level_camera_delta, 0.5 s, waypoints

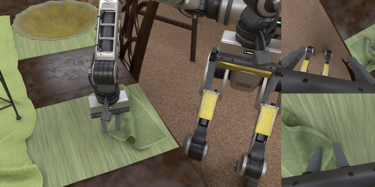R -85 655 596, 2 100 0, -96 2 -26, 29. L 214 399 479, 0 100 0, -93 0 36, 110. Camera 670, 0 66 76, 100 -1 0

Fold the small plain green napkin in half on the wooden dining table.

R507503503500500500484 L500500500
